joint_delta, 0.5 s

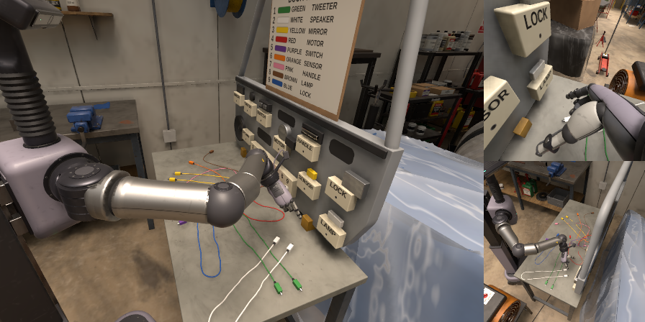R joints 90 62 82 90 -129 -91 171, 558 -401 158, 62 -17 -77, -54 -80 -26, 61, tips 12 -11 103, 13 89 104, 6 36 62, -9 33 56. Torso joints 806. Base. Camera -64 -671 673, 69 54 -48, 63 -77 3

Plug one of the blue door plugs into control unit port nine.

R502507498510500509482488t501510499i500491499m500500500r500500500
